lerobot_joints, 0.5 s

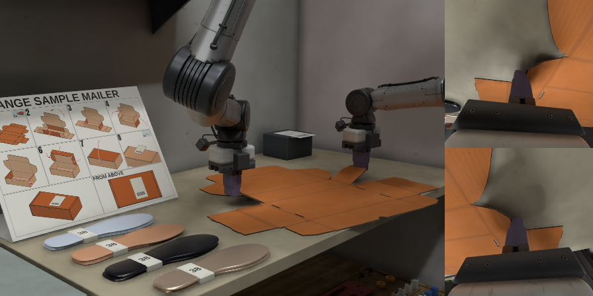R joints -4 21 -22 92 17 -80 20, 340 -249 840, 0 -1 -100, 4 -100 1, 0. L joints 6 27 -48 92 22 -77 47, 324 173 838, 0 1 -100, 4 -100 -1, 0. Torso joints 597. Base. Camera -760 857 1193, 84 -51 -20, -52 -85 -1
{"right_j1.pos": -4.1, "right_j2.pos": 20.6, "right_j3.pos": -22.2, "right_j4.pos": 91.5, "right_j5.pos": 17.2, "right_j6.pos": -80.0, "right_j7.pos": 19.6, "right_grip.pos": 0, "left_j1.pos": 5.8, "left_j2.pos": 26.7, "left_j3.pos": -48.3, "left_j4.pos": 92.4, "left_j5.pos": 22.4, "left_j6.pos": -77.3, "left_j7.pos": 46.9, "left_grip.pos": 0, "t1.pos": 597.2, "forward.pos": 0.0, "left.pos": 0.0, "turn_left.pos": 0.0}

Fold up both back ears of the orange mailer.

{"right_j1.pos": -3.4, "right_j2.pos": 15.3, "right_j3.pos": -26.2, "right_j4.pos": 97.1, "right_j5.pos": 12.2, "right_j6.pos": -87.1, "right_j7.pos": 24.9, "right_grip.pos": 0, "left_j1.pos": 7.7, "left_j2.pos": 19.9, "left_j3.pos": -50.5, "left_j4.pos": 95.3, "left_j5.pos": 18.8, "left_j6.pos": -85.0, "left_j7.pos": 51.3, "left_grip.pos": 0, "t1.pos": 596.6, "forward.pos": 0.0, "left.pos": -0.2, "turn_left.pos": 0.0}
